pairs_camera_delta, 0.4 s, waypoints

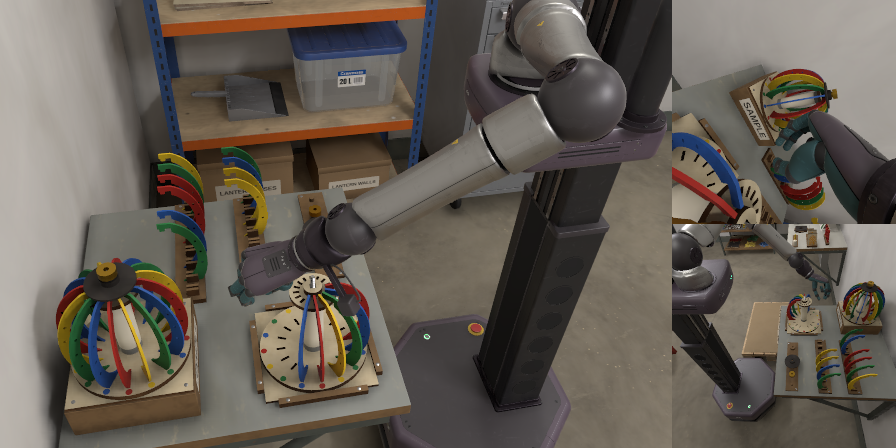R -130 115 1066, -26 33 91, -91 22 -34, 17, tips 15 31 124, 24 63 125, 6 63 125, -10 40 66, -21 39 58. Base. Camera 991, 1 -74 -67

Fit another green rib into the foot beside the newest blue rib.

position x=-47 y=-43 z=+51 rotation rx=-0.2 ry=-24.2 rz=-21.8 grip=+1 thumb thumb_x=+0 thumb_y=-1 thumb_z=+0 ring ring_x=+0 ring_y=+0 ring_z=-1 little little_x=+1 little_y=+0 little_z=+1 | base forward=+0 left=+0 turn_left=+0.0
